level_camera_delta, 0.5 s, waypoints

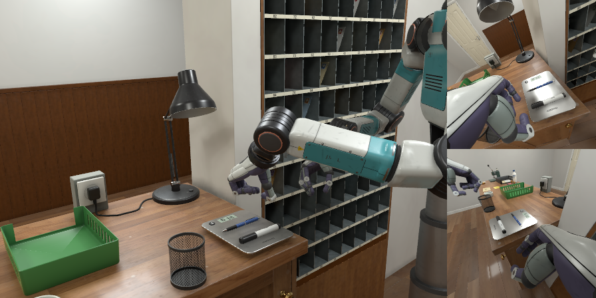R 267 405 1067, 2 75 -66, -98 13 13, 26, tips 16 26 121, 21 66 122, 4 68 122, -12 71 120, -28 72 108. L 69 334 834, 19 97 17, 71 -2 -70, 12, tips 17 -25 104, 18 -68 104, 7 -36 86, -9 -31 77, -18 -32 69. Camera 1407, -1 25 97, 100 3 0

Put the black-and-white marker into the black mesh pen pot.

R554604520499500500504t499500501i500504500m500503500r500500500l500500500 L489586568506516497504t500502500i499497501m500499502r500500501l501499502
